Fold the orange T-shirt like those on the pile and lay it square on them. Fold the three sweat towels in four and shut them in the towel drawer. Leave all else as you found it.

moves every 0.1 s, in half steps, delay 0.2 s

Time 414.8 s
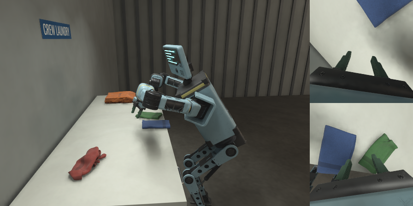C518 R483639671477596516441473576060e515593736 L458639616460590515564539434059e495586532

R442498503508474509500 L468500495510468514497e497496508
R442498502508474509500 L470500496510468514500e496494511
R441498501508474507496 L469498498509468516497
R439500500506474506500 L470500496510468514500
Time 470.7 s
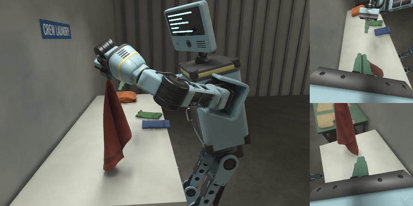C518 R446576552471567432404480521000e494588639 L446546497485561577591540486003e514545418

hold
hold
hold
hold
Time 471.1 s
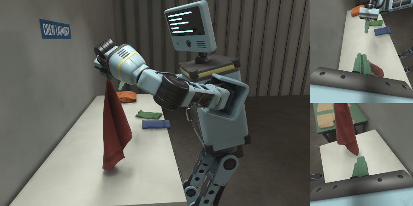C518 R446576552471567432404480521000e494588639 L446546497485561577591540486003e514545418

hold
hold
hold
hold
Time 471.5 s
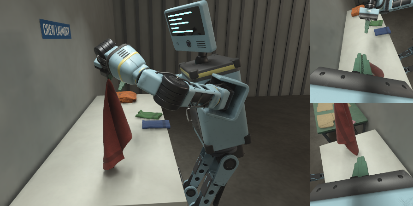C518 R446576552471567432404480521000e494588639 L446546497485561577591540486003e514545418

hold
hold
hold
hold
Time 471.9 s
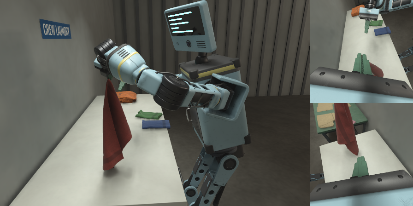C518 R446576552471567432404480521000e494588639 L446546497485561577591540486003e514545418

hold
hold
hold
hold
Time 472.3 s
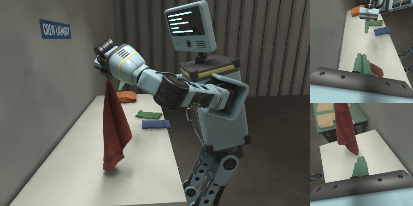C518 R446576552471567432404480521000e494588639 L446546497485561577591540486003e514545418

hold
hold
hold
hold
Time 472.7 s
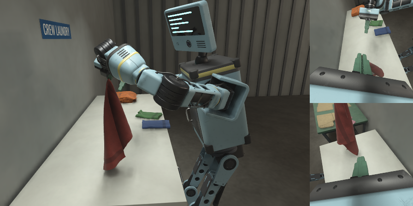C518 R446576552471567432404480521000e494588639 L446546497485561577591540486003e514545418

hold
R500508500498500499500 L497500501501494498500
R501518498496500499510 L497498501503488497500
R499528497496500499507 L495498502504482495500
R499534496494500498504 L495498502504478495500
R499538496494500498500 L492498504504476495500
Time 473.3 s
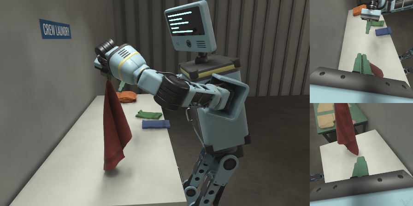C518 R446579552471566431404480521010e495591640 L446546497481561577592538493003e515545417

R499538496494500498500 L492498504506476494500
R501536496492500497503 L493498502506476494500
R501536496492500497505 L493500502504476493500
R499536496494500498500 L495498502504476495500e515484493
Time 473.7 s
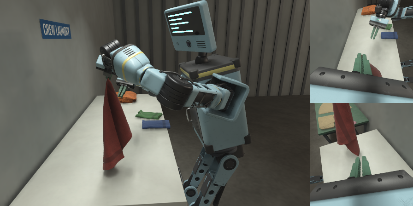C518 R445587551472564428404483522010e499597641 L444546498470559575593534511003e517544415

R499538496494500498500 L495498502504474495500
R499538496494500498500 L493498502506474494500
R499536496494500498505 L493498502506476494500
R499536496492500497500 L493500502504476495500
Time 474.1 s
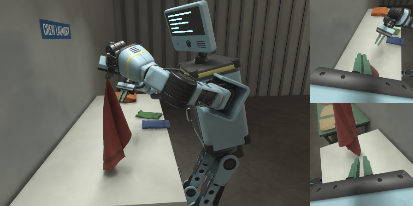C518 R445596550473561425404486523012e502603642 L443546499459558570591529530003e520541414

R499536496492500497500 L495498502504476495500
R499538497494500498500 L495500502504476493500
R499538496494500498505 L494498500504476493500
R499538496494500498500 L494500500504476493500e509474505
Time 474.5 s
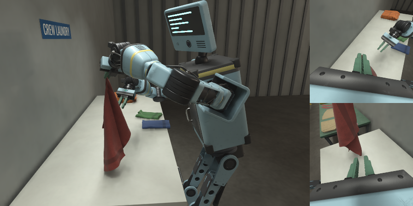C518 R445604549474557422403488523017e506609642 L441546499449558564585523547003e522538414

R499536496494500498500 L495500502504476495500
R501536496492500497500 L495498502504476495500
R501536496492500497505 L496500501504476493500
R499536497494502498500 L494500498504476493500
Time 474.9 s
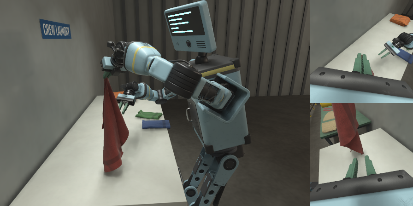C518 R445612548475554420403491524022e510614642 L440546499441558555576518563003e523533415

R498536495494500498500 L494500500504476493500
R499538496494500498500 L496500501504476495500
R499536497494500498505 L496498501504474495500
R499536497494500498500 L496500501506474494500
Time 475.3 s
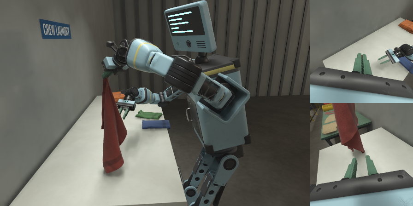C518 R445620547476550417403494524027e513618641 L439546499434560546564512576003e523529417

R499536496492500497500 L496500501506476494500
R499538496492502497500 L496500501504476493500
R499536496494500498505 L496500501504476495500e499472523
R499536497494500498500 L496500501504476495500
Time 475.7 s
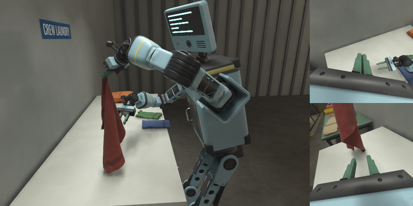C518 R445629546477546415403497525032e517622640 L438546499429561535548506587003e522526421

R499536497494500498500 L498500499504476493500
R499530497 L498502499504480495500
R499518497498500499500 L498500499501488496500
R501508498 L498500499501494498500
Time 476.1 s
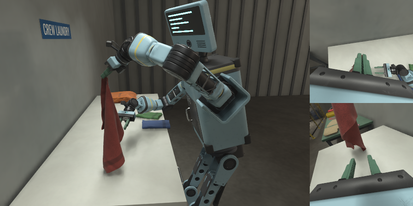C518 R445637545478543413403499525037e519625638 L437546500427564524532501595003e522521425

R500502500498502499500
hold
R500500500500500500500
hold
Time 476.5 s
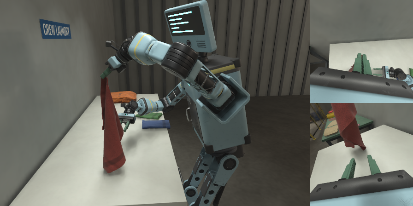C518 R445638545477542412403500525037e520626637 L436546499426564521528500596003e521521426

hold
hold
hold
hold
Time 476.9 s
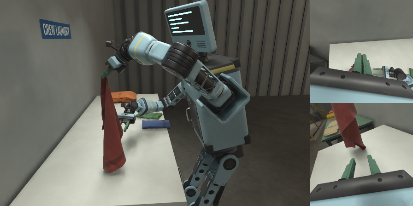C518 R445638545477542412403500525037e520626637 L436546500427564521528500596003e521521426

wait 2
R499504489500494500500
R498510476500488500500
R496514463498482499500
R495516454498478499500
R495518452498478499500
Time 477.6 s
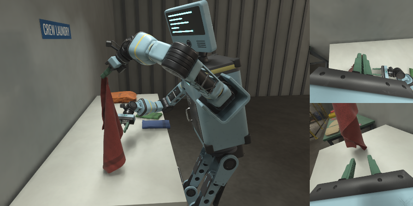C518 R445640542483542411402500519037e516626632 L437546500426564521528500596003e521521426

R495518452497478501503
R495518452497476501500
R495518454498476499500
R495518454498478499500
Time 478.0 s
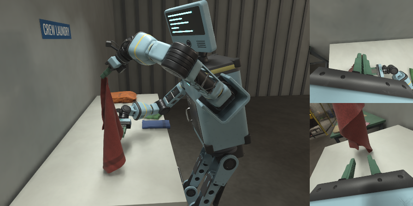C518 R443644531499539408400500501040e509625619 L436546500427564521528500596003e521521426

R495518454499478502500
R495514465499482502500
R498508476500488500500
R499506489
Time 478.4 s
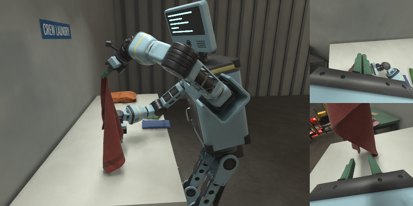C518 R442647521515538409401500483040e501621605 L436546499427564521528500596003e521521426

hold
hold
R500500500
hold
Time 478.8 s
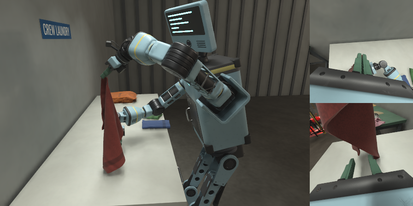C518 R442648519519537409402500480040e500619603 L436546500427564521528500596003e521521426

hold
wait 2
R506504502500500500490
R510506501500500500482
R510506497
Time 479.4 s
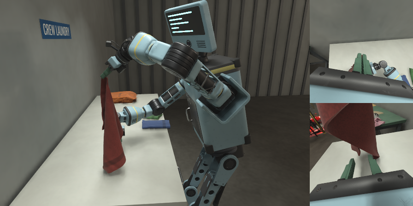C518 R442648519518538409402500480040e501620603 L436546499427564521528500596003e521521426

R509504492
R508506488
R506508483
R504510476
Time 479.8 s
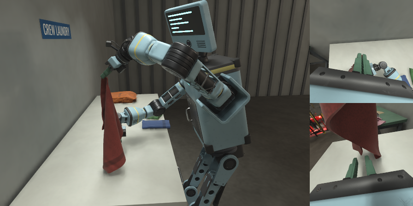C518 R445650518518538409402500480022e502621603 L436546500427564521528500596003e521521426

R505512472
R507510473
R508510477500500500488
R506506481
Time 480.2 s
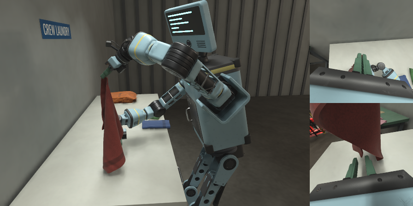C518 R446652512519538409402500480022e502622599 L436546499427564521528500596003e521521426

R504504489
hold
R501502498
R500500500500500500495
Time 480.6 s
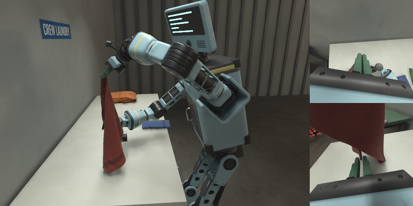C518 R447653509519537409402500480010e503622597 L436546499426564521528500596003e521521426

R500500500500500500495
hold
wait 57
R508498501 L501500498503494497500
R516498503502500501500 L501502498506488496500
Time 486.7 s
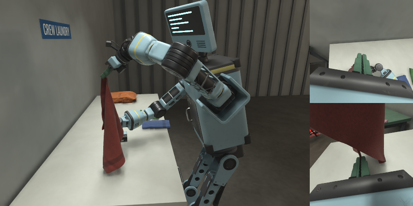C518 R447653509519537409402500480003e503622597 L436546499427564521528500596003e521521426

R521498505e509512529 L503504499509484492500
R527496507504502501500 L503506499511480491500
R528496512504502501500 L501506496513478492500
R525492513 L501504496511478491500
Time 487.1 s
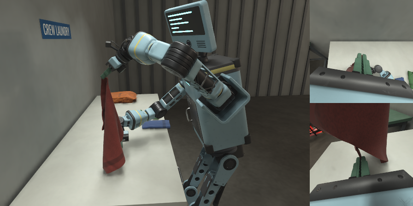C518 R451653510518539410402500480003e505625603 L437547499428567518519494598003e520520427

R523494512504500501500 L501506496512478489500
R520496515 L501508496512478489500
R518494517504500501500 L501508496511478491500e499492510
R516494516 L501508496511478491500e499492510
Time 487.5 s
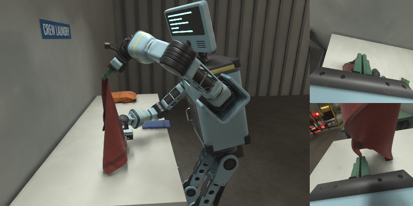C518 R456652512517542411402499481003e508627609 L437548498430570512501484599003e519519429

R511492517504500501500 L503508497513478492500e499492510
R507494517504502501500 L502510494514478490500
R504494518506502502500 L502510494512478489500
R499496521508502503500 L501508496512478489500
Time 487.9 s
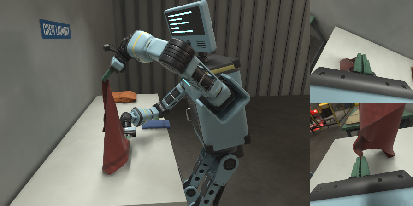C518 R459650516516545412402499482003e510627614 L438550498433574508483475595003e519517431

R497494527508502503500 L501508496511478491500
R498494531509502503500 L502508494511478491500
R497494533509502503500 L504510495511478491500
R497494535509502503500 L504510495512478489500
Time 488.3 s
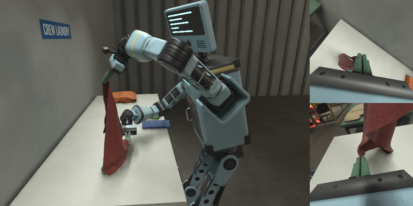C518 R459649521513550414401498484003e510626620 L438552496438578504465468588003e518517433

R497494539509502503500 L502510494514478490500
R497494539509502503500 L501508496513478492500
R497494541509502503500 L502510494511478491500
R495492545509502503500 L502510494512478489500e498498506
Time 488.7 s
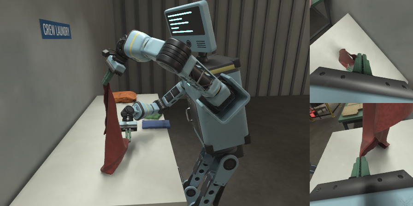C518 R458648530510557418401496485003e510624626 L438554495443582502449463577003e517518434

R497492546509502503500 L502512494512478489500e498498506
R497492546509502503500 L504510495511478491500e496500505
R497490546509502503500 L504512493511478491500e497502501
R497488546509502503500 L503514492511478491500e497502501
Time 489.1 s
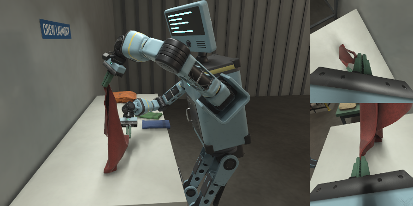C518 R458646539507563423401495487003e511621634 L439556494450586500434461564003e516518435

R495488547511502504500 L503516492512478489500
R492484548513504505500 L503516492514478490500
R489478551516504508500 L503516491513478492500
R486478554519504506500 L505522487511480491500
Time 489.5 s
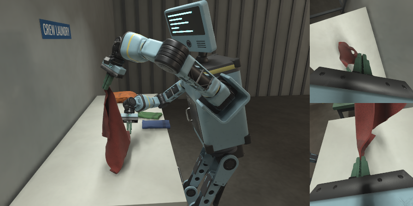C518 R457643550504569428401493488003e511616641 L440560493456590500421461548003e515519435

R483476556517504506500 L506524487509482492500
R479472554517504506500 L506524487509484492500
R478468552517504506500 L505524487509484492500
R478466547517504506500 L505524487509482492500
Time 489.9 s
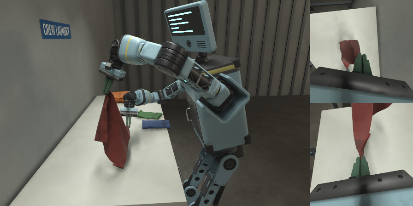C518 R453638562498578438401489490003e511610647 L441564490461592502413463533003e515521433

R476464547519504506500 L507528485509482492500
R477460543519504506500 L507530485511482493500
R479456537519506506500 L508532484511482493500e504510482
R481450530520506509500 L508534482509484492500e506510483
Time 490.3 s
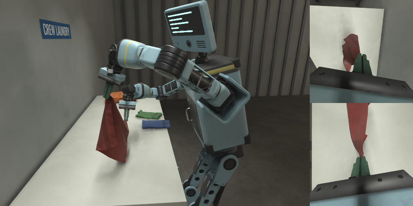C518 R448630573492586449401486492003e508602650 L442570487466594504408466518003e515524430

R483446524520506509500 L508534482508488494500e504514482
R485444518521504507500 L508536482506490496500
R485440512519504506500 L506534483505492498500
R488440511519506506500 L506534481503492497500
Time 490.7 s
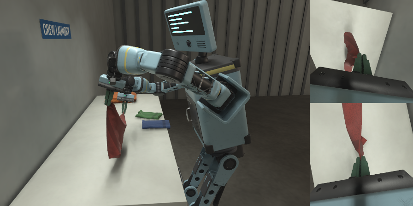C518 R444618579485592463402481494003e503595649 L444578483470595506405470506003e516527426

R490440511519504506500 L508534482504492495500
R490438511517504506500 L508532484505492498500
R491440508515504505500e480450491 L507532485505494498500
R494442506515504505500e482438496 L507530485503494497500
